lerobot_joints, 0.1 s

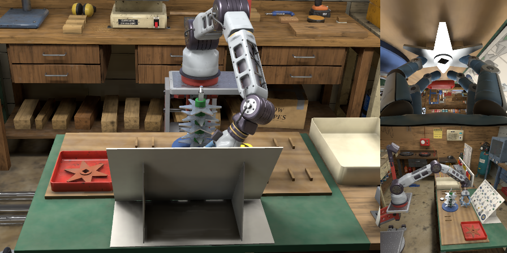R joints -8 59 67 -39 65 28, 982 -47 43, 0 -58 -81, 100 1 0, 60, tips 19 -38 146, 18 37 146, -18 14 142, -18 -14 142. Torso joints 422. Base. Camera 2215 -193 844, -88 7 -47, 7 100 3
{"j1.pos": -8.0, "j2.pos": 58.9, "j3.pos": 67.1, "j4.pos": -39.3, "j5.pos": 65.5, "j6.pos": 28.2, "grip.pos": 48, "thumb_x.pos": 19.0, "thumb_y.pos": -38.5, "thumb_z.pos": 146.3, "index_x.pos": 18.4, "index_y.pos": 37.4, "index_z.pos": 146.4, "middle_x.pos": -18.4, "middle_y.pos": 14.3, "middle_z.pos": 142.0, "ring_x.pos": -18.4, "ring_y.pos": -13.7, "ring_z.pos": 142.1, "t1.pos": 421.7, "forward.pos": 0.0, "left.pos": 0.0, "turn_left.pos": 0.0}

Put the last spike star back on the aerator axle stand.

{"j1.pos": -8.0, "j2.pos": 57.7, "j3.pos": 67.1, "j4.pos": -39.0, "j5.pos": 66.4, "j6.pos": 27.4, "grip.pos": 36, "thumb_x.pos": 18.9, "thumb_y.pos": -22.0, "thumb_z.pos": 143.3, "index_x.pos": 18.4, "index_y.pos": 12.6, "index_z.pos": 141.4, "middle_x.pos": -18.4, "middle_y.pos": 14.1, "middle_z.pos": 141.4, "ring_x.pos": -18.4, "ring_y.pos": -13.4, "ring_z.pos": 141.6, "t1.pos": 421.8, "forward.pos": 0.0, "left.pos": 0.0, "turn_left.pos": 0.0}
